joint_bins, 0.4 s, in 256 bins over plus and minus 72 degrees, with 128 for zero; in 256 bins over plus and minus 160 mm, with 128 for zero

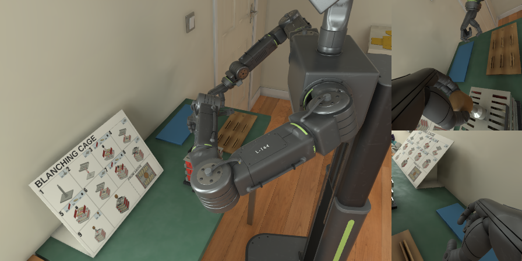R joints 80 93 -117 120 66 -9 31, 400 -324 131, 7 36 -93, 98 17 14, 18, tips 14 18 90, 14 61 92, 5 37 62, -9 34 55, -18 33 50. L joints 69 34 -80 122 58 -62 25, 410 -26 216, 0 -1 -100, -45 89 -1, 28, tips 13 -19 104, 18 -61 105, 4 -59 105, -10 -54 102, -23 -55 92. Torso joints 849. Base. Camera 279 813 855, 15 -79 -59, -99 -14 -5

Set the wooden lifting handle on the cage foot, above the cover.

128 128 128 128 128 128 129 56 128 128 128 128 128 128 128 128 128 128 128 128 128 128 128 132 121 130 102 185 122 33 44 127 136 131 127 123 129 128 127 129 128 128 128 128 128 128 128 128 128 128
